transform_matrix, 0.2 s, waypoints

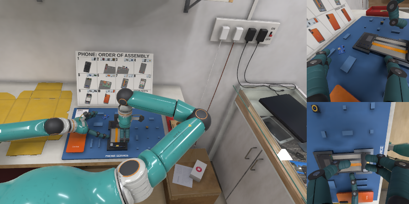R 404 -237 60, -1 0 -100, -100 9 1, 30, tips 0 -24 130, 12 23 131, -12 23 131. L 503 -125 36, 42 -76 -49, -91 -39 -17, 126, tips 0 75 145, 12 -74 147, -12 -74 147. Base. Camera -247 -166 849, 73 -21 -65, -19 -98 11
right matrix: -0.091 -0.996 -0.010 0.404 -0.996 0.091 0.000 -0.237 0.001 0.010 -1.000 0.060; gripper: 0.030; thumb: 0.000 -0.024 0.130; index: 0.012 0.023 0.131; middle: -0.012 0.023 0.131
left matrix: 0.064 -0.906 0.418 0.503 -0.519 -0.388 -0.762 -0.125 0.852 -0.168 -0.495 0.036; gripper: 0.126; thumb: 0.000 0.075 0.145; index: 0.012 -0.074 0.147; middle: -0.012 -0.074 0.147
base: 0.000 0.000 0.000

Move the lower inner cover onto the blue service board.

right matrix: -0.091 -0.996 -0.008 0.392 -0.996 0.091 -0.007 -0.201 0.008 0.007 -1.000 0.057; thumb: 0.000 -0.025 0.129
left matrix: 0.060 -0.899 0.435 0.502 -0.524 -0.399 -0.752 -0.130 0.849 -0.183 -0.495 0.033; thumb: 0.000 0.075 0.146
